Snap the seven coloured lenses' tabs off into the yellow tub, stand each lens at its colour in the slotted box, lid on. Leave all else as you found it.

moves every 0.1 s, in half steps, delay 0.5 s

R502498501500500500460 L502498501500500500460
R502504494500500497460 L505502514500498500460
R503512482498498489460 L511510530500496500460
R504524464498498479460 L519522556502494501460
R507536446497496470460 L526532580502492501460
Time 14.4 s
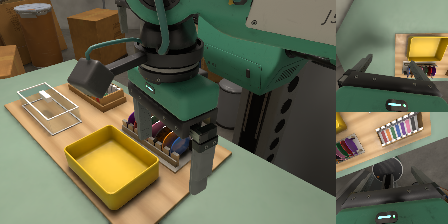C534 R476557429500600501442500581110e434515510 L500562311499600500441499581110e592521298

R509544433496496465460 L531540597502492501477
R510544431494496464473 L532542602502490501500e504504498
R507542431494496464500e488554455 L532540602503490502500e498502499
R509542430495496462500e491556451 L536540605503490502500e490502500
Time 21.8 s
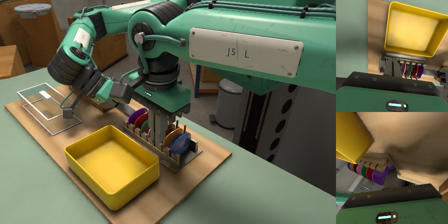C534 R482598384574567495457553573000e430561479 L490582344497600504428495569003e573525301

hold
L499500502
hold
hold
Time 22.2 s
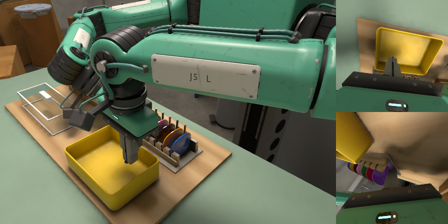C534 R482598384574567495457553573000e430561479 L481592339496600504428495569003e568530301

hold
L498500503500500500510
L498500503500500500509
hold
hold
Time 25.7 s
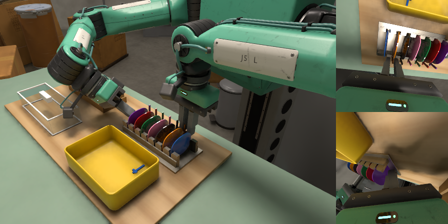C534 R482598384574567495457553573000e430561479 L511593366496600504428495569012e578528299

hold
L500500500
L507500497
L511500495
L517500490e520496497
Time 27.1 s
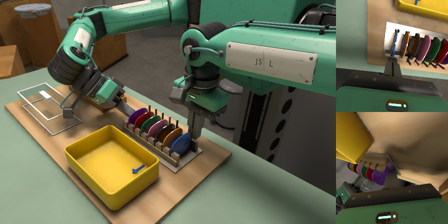C534 R482598384574568495457553573000e430561479 L515593362496600503428495569003e584528298

L486450495
L474450484
L452466468
L432486454e476496505
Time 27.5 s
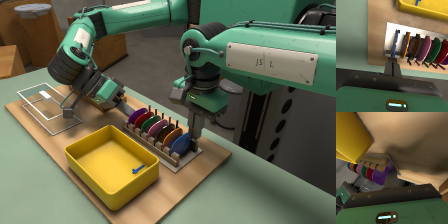C534 R482598384574567495457553573000e430561479 L515592362496600503428495569003e584527298

L418498443e469502505
L413502442500500500500e463504508
L413502440e457510508
L411502438e453508511
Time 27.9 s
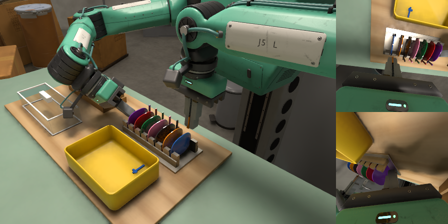C534 R482598384574567495457553573000e430561479 L510583359496600503428495569003e583524299

L414504441e451504514
L423512447
L442532461
L463552476
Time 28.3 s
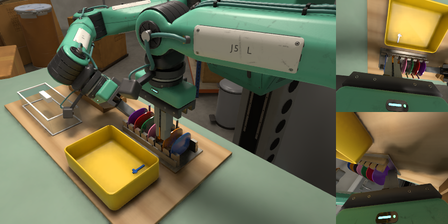C534 R482598384574567495457553573000e430561479 L493582346497600504428495569003e576525300

L483558490
L494546498
L498526503
hold
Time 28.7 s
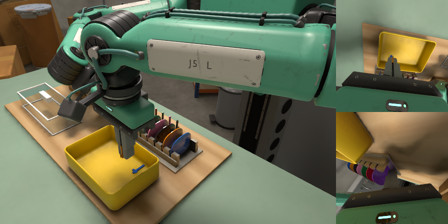C534 R482598384574567495457553573000e430561479 L478585335497600504427495569003e567527303

L498502503
L499500502
hold
hold
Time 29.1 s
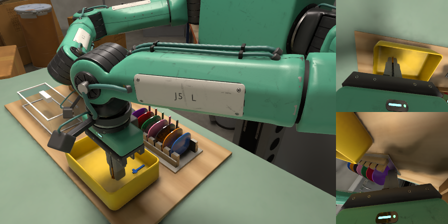C534 R482598384574567495457553573000e430561479 L476595333497600504428495569003e565532302

L499500502
hold
hold
L499500502500500500510
L499500502500500500509
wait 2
L499490502
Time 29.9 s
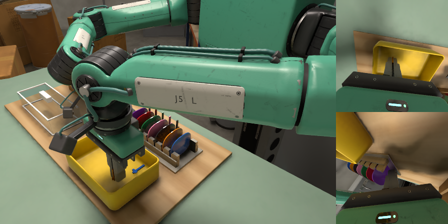C534 R482598384574567495457553573000e430561479 L476595334497600504428495569003e565532302

L499474502
L501456506
L506446512e501470506
L519450528
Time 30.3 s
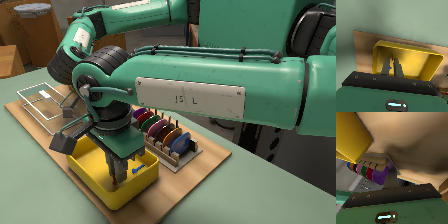C534 R482598384574567495457553573000e430561479 L476595333496600504428495569012e565532302

L538470550
L554488566
L562498574e524490495
L564500578e520488497
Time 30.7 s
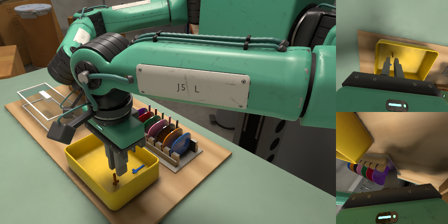C534 R482598384574567495457553573000e430561479 L477587334496600504428495569012e566528303

L566502580e517488497
L564500578
L564500576
L554500566
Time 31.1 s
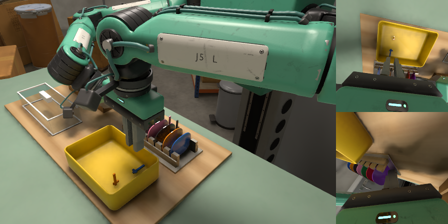C534 R482598384574567495457553573000e430561479 L487583346496600503428495569012e571525302

L538502550
L522502531
L508500513
hold
